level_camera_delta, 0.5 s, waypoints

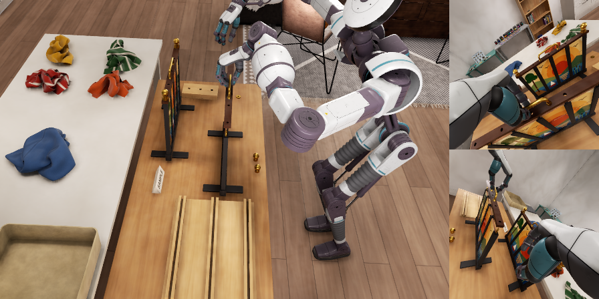R 51 1018 1894, -11 99 -13, -65 -17 -74, 41, tips 21 27 153, 30 88 155, 6 88 154. L 61 997 1512, 1 100 0, 100 -1 -3, 4, tips 22 -44 153, 30 -68 155, 6 -69 154. Base. Camera 1453, 3 67 74, 100 -4 0

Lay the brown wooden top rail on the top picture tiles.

R500500500500500500501t500500500i500500500m500500501 L495515499500500501496t502476491i499517493m500507497 B500500500
